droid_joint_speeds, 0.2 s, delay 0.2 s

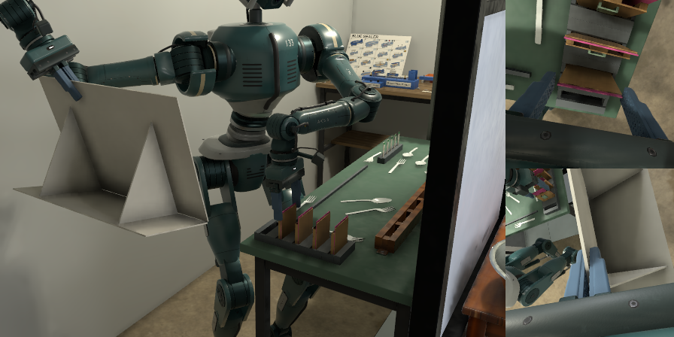R joints 118 107 -76 87 -64 115 -30, 259 -557 392, 37 46 -81, 48 -84 -26, 3. L joints 71 -8 -87 72 66 -91 110, 424 -118 86, 7 4 -100, 50 -87 1, 81. Torso joints 407. Base. Camera 1429 -716 623, -84 42 -34, 45 89 -1

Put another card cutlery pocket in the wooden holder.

[0.00, 0.00, 0.00, 0.00, 0.00, 0.00, 0.00, 1.00, 0.00, 0.00, 0.00, -0.01, 0.00, 0.01, -0.01, 0.27, 0.000, 0.000, 0.000, 0.00]
